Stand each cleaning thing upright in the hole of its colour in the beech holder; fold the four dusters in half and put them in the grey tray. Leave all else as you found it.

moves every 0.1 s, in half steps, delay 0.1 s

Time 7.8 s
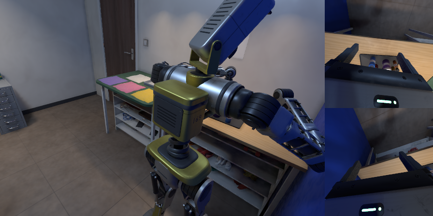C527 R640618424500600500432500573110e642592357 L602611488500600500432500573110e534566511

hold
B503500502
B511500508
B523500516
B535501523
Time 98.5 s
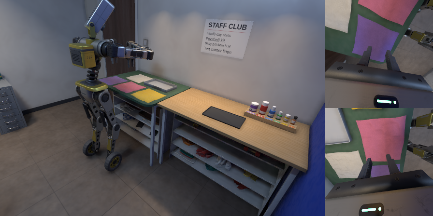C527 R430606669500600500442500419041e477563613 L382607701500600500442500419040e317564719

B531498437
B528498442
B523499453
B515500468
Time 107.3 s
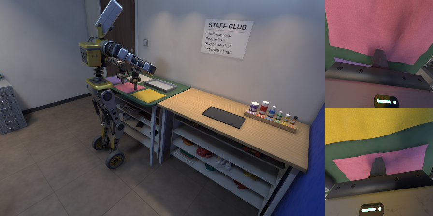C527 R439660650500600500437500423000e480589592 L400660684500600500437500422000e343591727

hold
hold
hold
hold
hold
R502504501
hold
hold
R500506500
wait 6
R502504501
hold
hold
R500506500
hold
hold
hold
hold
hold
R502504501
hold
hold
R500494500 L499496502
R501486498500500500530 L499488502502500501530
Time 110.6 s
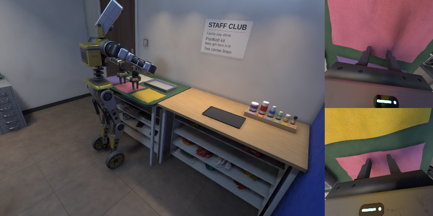C527 R439657650500600500437500422064e480588592 L400657684500600500437500422060e343590728

hold
R500502500
R500508500 L500506500
R500512500 L500512500
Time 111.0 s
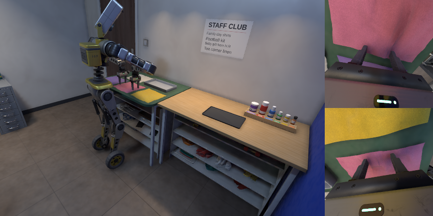C527 R439657650500600500437500423064e480588592 L400657685500600501437500422064e343590728

hold
hold
hold
R500502500 L500502500
R500506500 L500504500
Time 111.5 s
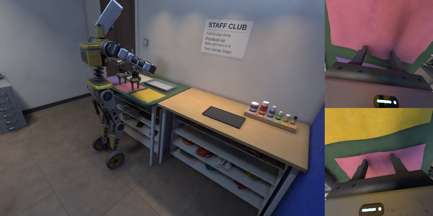C527 R439658650500600500437500423064e480588592 L400659685500600501437500422064e343590728

R500506500 L500506500
R500506500 L500506500
R500506500 L500506500
R500508500 L500506500
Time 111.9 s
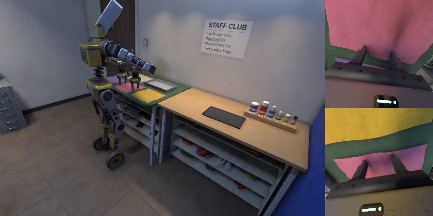C527 R439660650500600500437500423064e480589592 L400660685500600501437500422064e343591727

R500508500 L500506500
R500508500
hold
R500508500500500500500
hold
R500506500
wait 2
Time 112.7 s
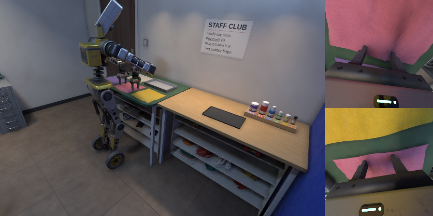C527 R439660650500600500437500423064e480589592 L399660685500600500437500422064e343591727

R500506500500500500493 L500506500500500500493
hold
hold
hold
R500506500500500500493 L500504500500500500493
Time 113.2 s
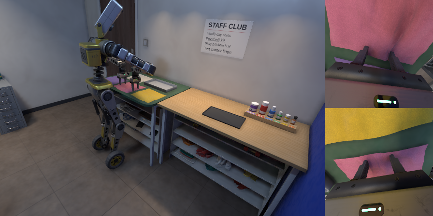C527 R439660650500600500437500422058e480589592 L399660685500600500437500422058e343591727

hold
L500506500
hold
R500506500500500500493 L500506500498500499493
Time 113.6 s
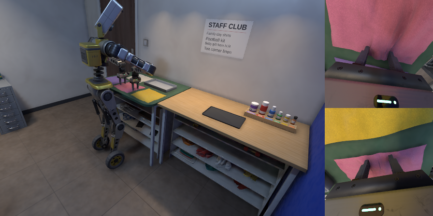C527 R439660650500600500437500422052e479589593 L399660685500600500437500422052e343591727

hold
L499506502500500500500
hold
R500508500500500500493 L500506500500500500493
hold
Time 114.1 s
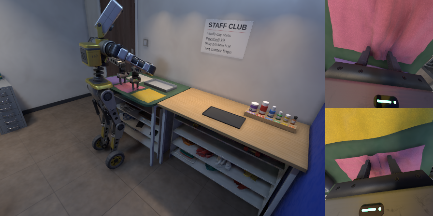C527 R439660650500600500437500422040e479589593 L399660684500600500437500422040e343591727

R500506500
hold
R500506500502500501493 L501506503500500500493
hold
hold
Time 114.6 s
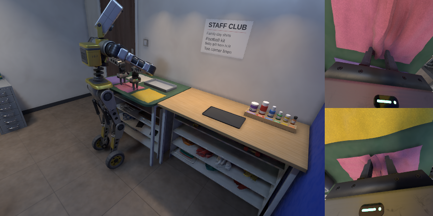C527 R439660650500600500437500422034e480589592 L400660684500600500437500422034e343591727

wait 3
R501508498500500500494 L499506502500500500494
hold
hold
R502506501
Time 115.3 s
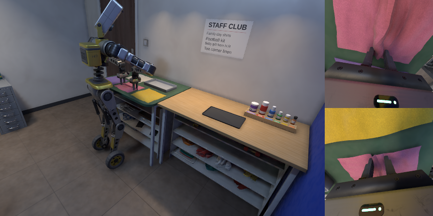C527 R439660650500600500437500422029e480589592 L400660684500600500437500422029e343591727

R502506501500502500492 L499506502502500501493
hold
R501508498500500500500
hold
R503506499500500500494 L500506500499500502493
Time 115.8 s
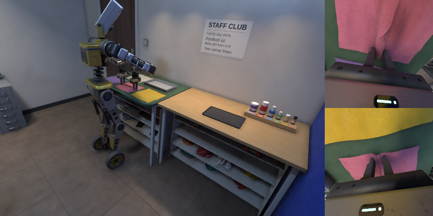C527 R439660650500600500437500422022e480589592 L400660685500600501437501423022e343591727

hold
R503508499
hold
R501508498500500500493 L498506499500500500494
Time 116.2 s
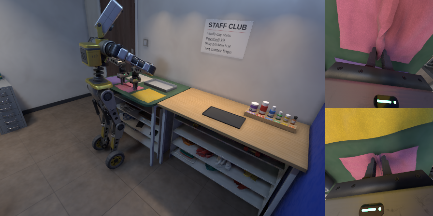C527 R439660650500600500437500422017e480589592 L400660685500600500437500423016e344591727

hold
hold
hold
R501508498498502499495 L499506502499500502494
R501508498498502499495 L499506502499500502494
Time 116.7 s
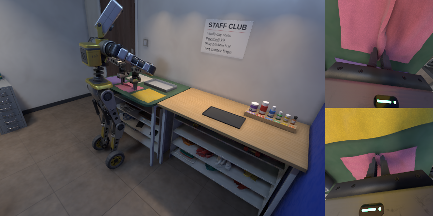C527 R439660650500600501437500422004e479589592 L400660685500600500437500423003e344591727

L499506502500498500500
hold
hold
hold
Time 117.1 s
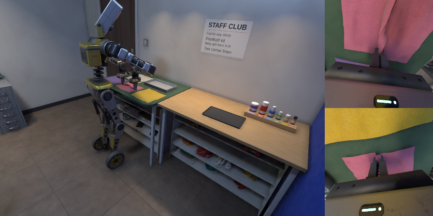C527 R439660650500600500437500422004e479589592 L400660685500600500437500422003e343591727

hold
R501506498
hold
hold
R501508498500500500500
hold
hold
hold
hold
R501506498
hold
hold
hold
R503508499
hold
hold
R501506498
hold
hold
hold
R503508499
hold
hold
hold
R501506498
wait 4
R503508499
hold
hold
hold
R501506498
hold
hold
hold
R503508499
hold
hold
R501506498
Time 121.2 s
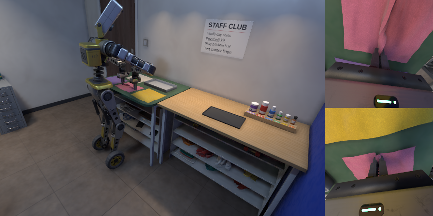C527 R439660650500600500437500422004e479589592 L400660685500600500437500422003e343591727

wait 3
R503508499
hold
hold
R503494499500504500500 L497494501499504502500
R502478501500506500500 L497478501499506502500
R502460501 L500460500500504500500
R502444501 L498446499
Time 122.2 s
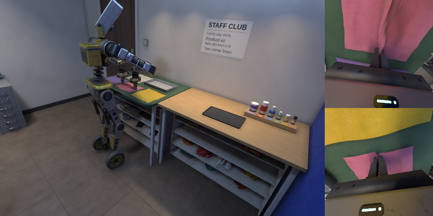C527 R439657650500600500435500424004e480587592 L400657685500600500435500424003e343589728

R502434501 L498434499
R502426501498498499500 L500426500500498500500
R502424501 L500422500
R505424503500498500500 L503424499502498501500
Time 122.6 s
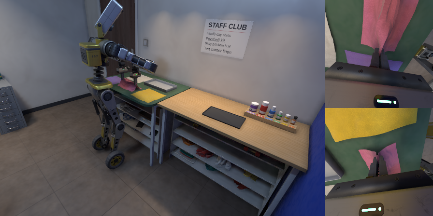C527 R440642650500600500436500424004e483581593 L399642684500600500435500424003e344583731

R519428508503498499500 L517430504503496499500
R534436514505498496500 L532438510505498496500
R553454522507498493500 L553454519509500494500
R567474526511500491500 L567472526511500491500
